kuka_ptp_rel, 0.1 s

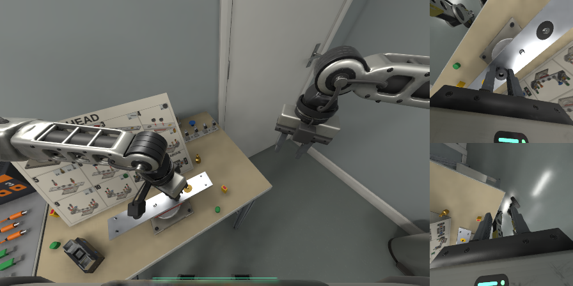R joints 98 56 -95 124 -86 89 92, 360 -200 1052, 0 0 -100, -42 -91 0, 42. L joints 78 43 -101 133 -109 82 -118, 285 127 937, 0 0 -100, 50 87 0, 24. Torso joints 489. Base. Head 0 49. Camera 118 0 1360, 66 0 -75, 0 -100 0

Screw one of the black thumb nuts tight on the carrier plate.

L: PTP_REL {A1 0.38, A2 -0.13, A3 -0.39, A4 -0.06, A5 0.12, A6 -0.20, A7 -4.03}
L: GRIP(0.0)
